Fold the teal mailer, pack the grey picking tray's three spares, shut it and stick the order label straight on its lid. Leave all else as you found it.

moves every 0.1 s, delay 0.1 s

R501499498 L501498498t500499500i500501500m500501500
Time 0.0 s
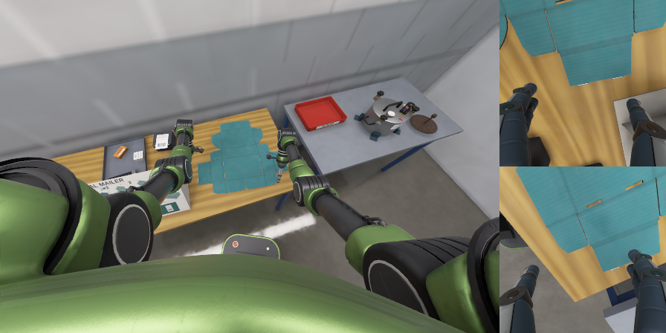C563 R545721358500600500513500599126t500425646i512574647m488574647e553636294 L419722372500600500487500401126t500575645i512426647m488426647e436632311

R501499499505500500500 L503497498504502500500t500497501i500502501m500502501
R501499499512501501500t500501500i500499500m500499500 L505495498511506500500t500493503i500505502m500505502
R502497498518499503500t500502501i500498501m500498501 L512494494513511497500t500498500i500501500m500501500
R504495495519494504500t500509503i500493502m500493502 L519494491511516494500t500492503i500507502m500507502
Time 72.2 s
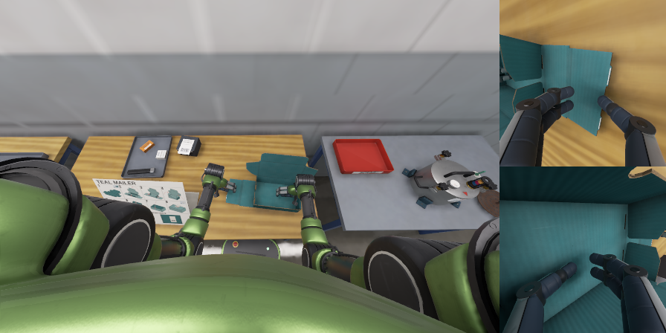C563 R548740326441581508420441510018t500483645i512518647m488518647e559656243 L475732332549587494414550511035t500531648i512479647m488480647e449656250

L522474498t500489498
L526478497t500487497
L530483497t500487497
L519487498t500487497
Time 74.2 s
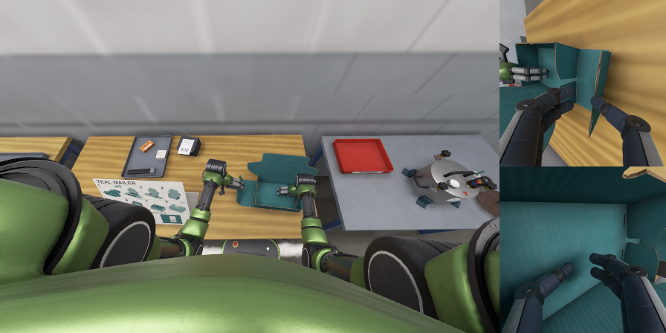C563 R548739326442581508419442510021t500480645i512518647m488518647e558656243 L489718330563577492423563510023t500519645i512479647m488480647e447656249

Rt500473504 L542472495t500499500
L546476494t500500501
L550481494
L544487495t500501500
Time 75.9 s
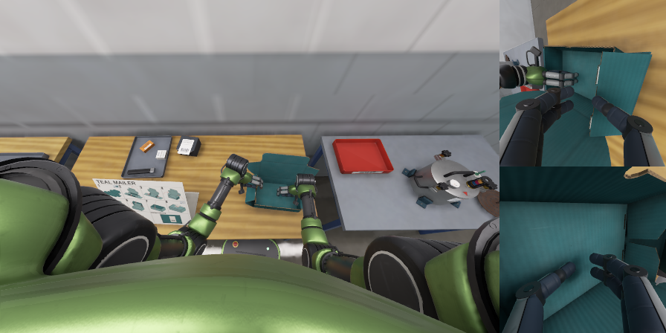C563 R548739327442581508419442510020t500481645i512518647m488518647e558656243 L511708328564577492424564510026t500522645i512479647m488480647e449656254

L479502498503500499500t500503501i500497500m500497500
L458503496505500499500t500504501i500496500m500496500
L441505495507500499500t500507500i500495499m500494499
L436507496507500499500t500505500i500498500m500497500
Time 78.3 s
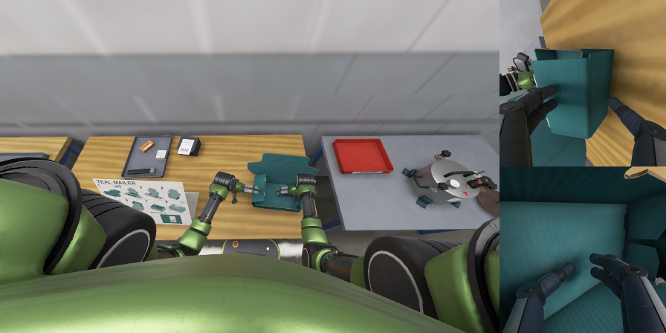C563 R548739327442581508419442510020t500481646i512518647m488518647e558656243 L509724324575566502435574521075t500546646i512453646m488455647e444655243

L514516497503497518500t500495500i500506500m500504500
L508515498502497518500t500488499i500511500m500509499
L504514499502497515500t500484498i500514500m500512499
Rt500474503 L502513499501498512500t500492499i500509500m500506500
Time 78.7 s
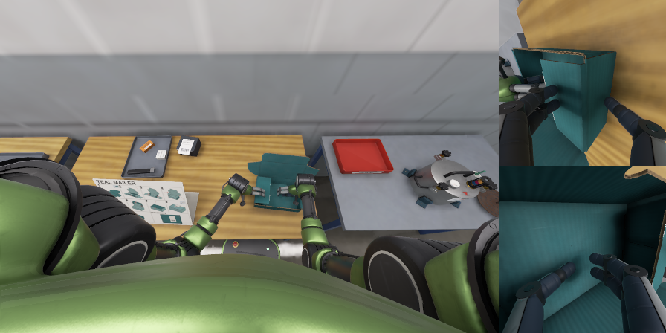C562 R548739327442581508419442510020t500481646i512518647m488518647e558656243 L512729324561579506422559520057t500535645i512459646m488463646e445656247

L501511499501498510500t500496500i500509500m500506500
L500509500501498510500t500501501i500501500m500500501
L499508500501498510500t500503501i500504500
L499507500501498510500t500501500i500501500m500500501
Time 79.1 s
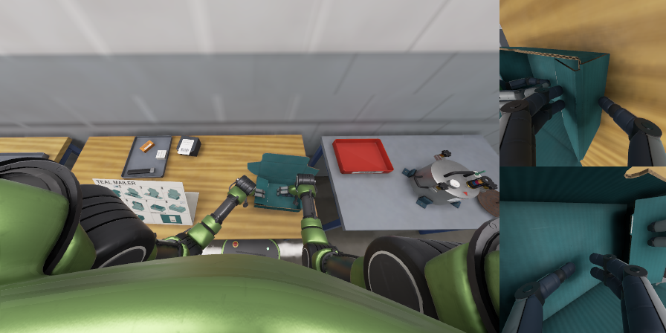C563 R548740327442581508419442510021t500480645i512518647m488518647e558656243 L512732323552585509415549519051t500533645i512463646m488466647e446656250

Rt500474504 L499506500501498510500t500496499i500504500m500504499
L499506500501499510500t500493499i500505500m500506499
L499506500501499509500m500505499
Rt500474505 L499505500501499508500t500496500i500505500m500504500
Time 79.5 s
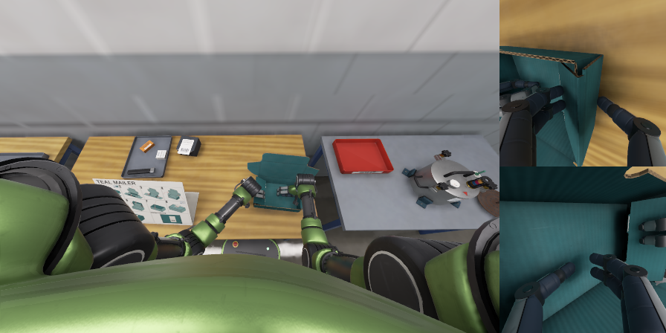C563 R548740327442581508419442510021t500481645i512518647m488518647e558656243 L512734323542590511410540518043t500528644i512466646m488469646e448656252

L498505500501498508500t500497500i500505500m500505500
L497505500501499507500t500496500i500505500
L497504500501499507500t500495499i500506499m500506499
Rt500474504 L497504500500499506500t500494499i500507499m500507499
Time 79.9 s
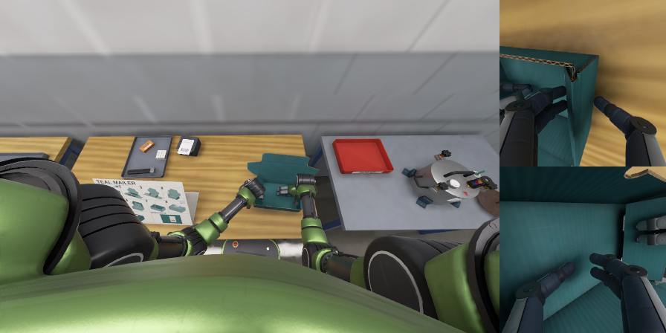C563 R548739327442581508419442510020t500481645i512518647m488518647e558656243 L511735323534593513407532517036t500523644i512470646m488472646e450656254

L497504500500499505500t500494499i500507499m500508499
L496504501500499504500t500495499i500507499m500508499
L495504501t500494499i500508499m500508499
L494504500t500494498i500509498m500509498
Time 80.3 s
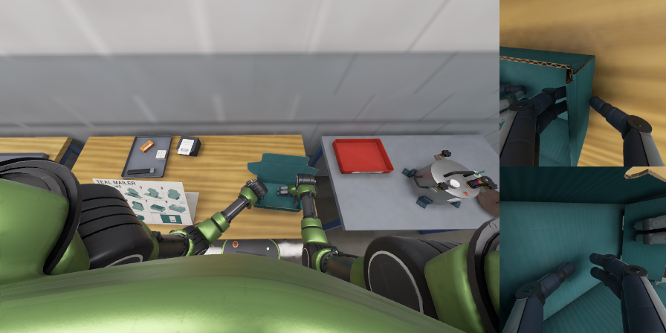C562 R548740327442581508419442510020t500481645i512518647m488518647e558656243 L510736323530595513405527517026t500517643i512473646m488475646e451656255

L493504500500500500500t500494499i500509499m500511498
L493504501500500499500t500496499i500510498
L493504501t500496499i500511498m500512497
Rt500474504 L494503500499500499500t500497499m500513497
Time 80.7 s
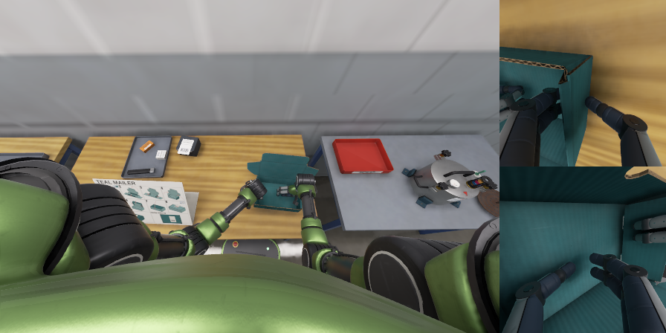C562 R548740327442581508420441510020t500481645i512518647m488518647e558656243 L509737323531594514406528517019t500511642i512474646m488476646e450656254

Lt500497498i500512497
Lt500497499m500513497
Lt500497499i500512497m500514496
Lt500496499i500513497
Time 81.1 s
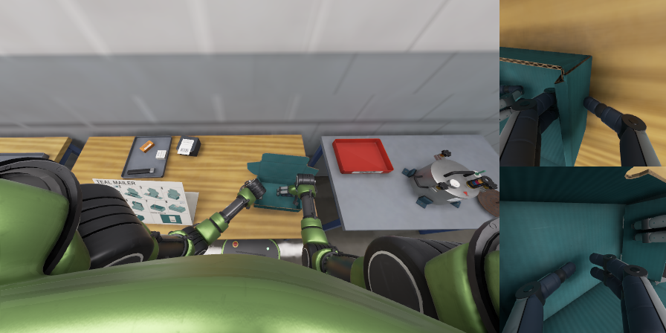C562 R548740327442581508420441510020t500481645i512518647m488518647e558656243 L509737323531594513406529517016t500509641i512476646m488477646e450656254

Lt500496498i500513496m500515495
Lt500493497i500516495m500518494
R494506497 Lt500492497i500517495m500518494
R483489498500501503500 Lt500492497m500519494
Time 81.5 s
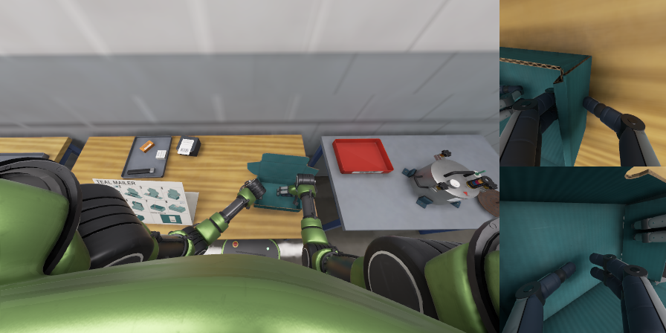C563 R548739327442581508420441510020t500481645i512518647m488518647e558656243 L509737323531594513406529517012t500508640i512478646m488479646e450656254

R473471499500503506500t500475504
R473459502502505512500t500480503 L497501500m500516495
R480454506504508517500t500496501 Li500513496
R489456509505509521500t500515499 Lt500492496i500512496
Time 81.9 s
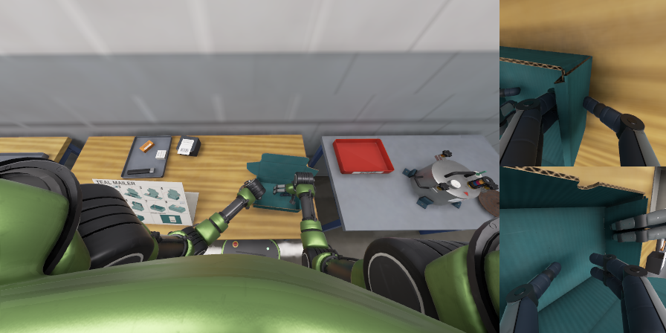C563 R540728327435575513427433513043t500458649i512518647m488518647e558656238 L508737322531594513406529516010t500508641i512481646m488481646e450656253

R490462511505510522500t500519498
R481467515505510522500t500517497
R468472519504509519500t500511497 Lt500490496i500513496m500516495
R452480521503506513500
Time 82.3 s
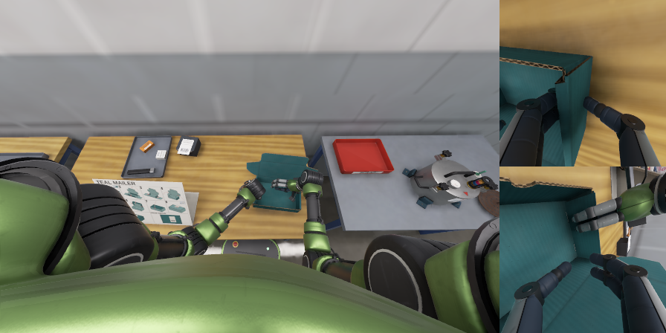C563 R534716332421556525447417516023t500478647i512518647m488518647e557656237 L508737323531594513406528516010t500508641i512481646m488482646e449656253

R441489521502503508500
R436498520
R438503518
R451510514
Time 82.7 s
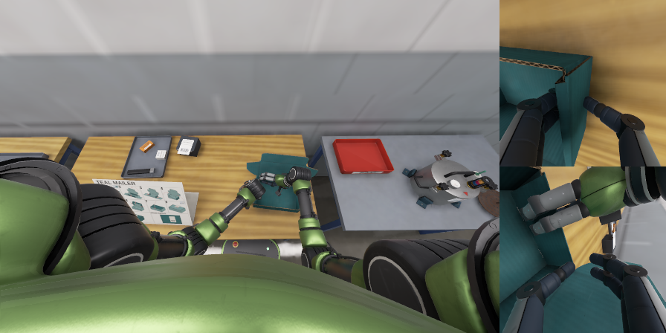C563 R514714339418550528453413516021t500480646i512518647m488518647e557656242 L508737323531594513406528516009t500508641i512482646m488482646e450656253

R466514508
R482514504
R493511501
R498508500
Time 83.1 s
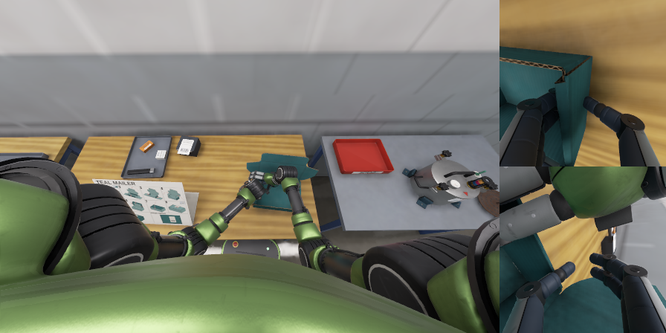C563 R506718342418550528453413516019t500482645i512518647m488518647e556655246 L508737323531594513406528516009t500508641i512482646m488482646e450656253

R500507498
R500507499t500496501
R500507499t500494501
R500507499500500500500t500492502
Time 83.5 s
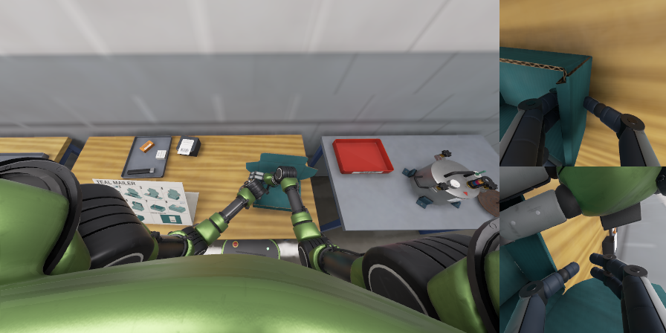C563 R506719342418550528453413516014t500487643i512518647m488518647e556655247 L508737323531594513406528516008t500508641i512483646m488484646e450656253

R500508499t500489503
Rt500487504
R500508499t500485504
R500508499t500483505
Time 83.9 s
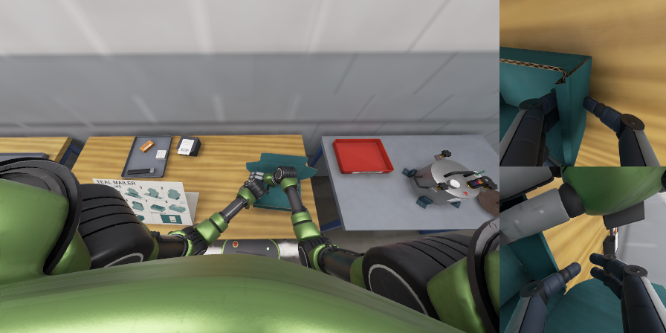C563 R506719343418551528452414517012t500489643i512518647m488518647e556655247 L508737323531594513406528516006t500508641i512484646m488485646e450656254

R500509499t500481505
Rt500479505 Lt500488495i500510496m500513495
R499510499t500478506
Rt500476506
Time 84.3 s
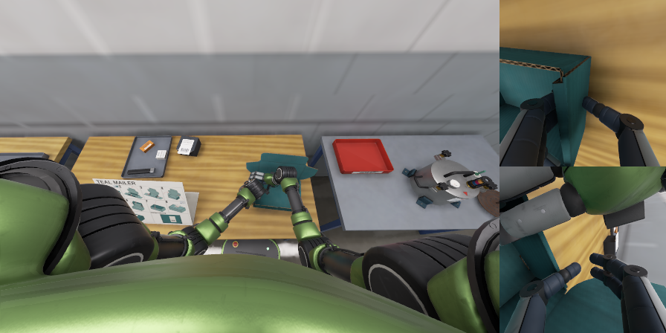C563 R507720343419551528452414517012t500489643i512518647m488518647e556655247 L508737323530594513405528516003t500506640i512486645m488486646e450656254

Rt500474506
Rt500472506 Lm500513495
Rt500471506
Rt500470505
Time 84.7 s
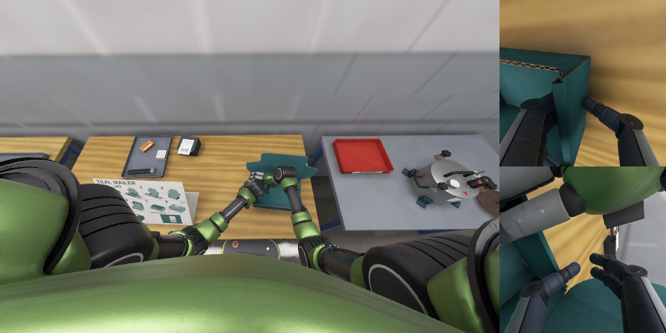C562 R507719343419551528452414517014t500487644i512518647m488518647e556655248 L508737324530594513405528516003t500506640i512486645m488486646e450656254

Rt500469505
Rt500468505
Rt500468504 Lt500493498i500508497m500512495
R499512498t500468504 Lt500496500i500506498m500510496
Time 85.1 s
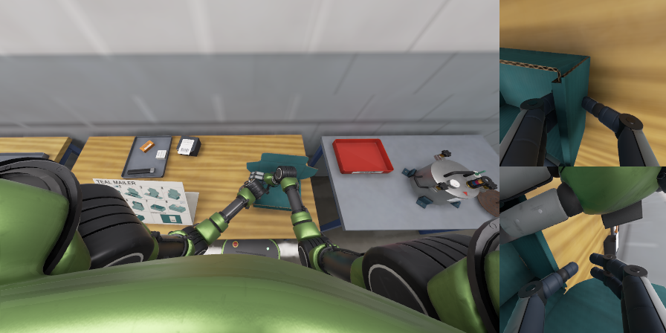C562 R507719343419551528452414517017t500484645i512518647m488518647e556655248 L508737323530594513405528516003t500506640i512485646m488486647e450656254

R499514498t500468504 Lt500498500i500504498m500506497
R500516498t500468504 Lt500499499i500501499m500502499
R500517498t500467503 Lt500500499i500499500m500499500
R499518498t500467503 Lt500501499i500498500m500498500
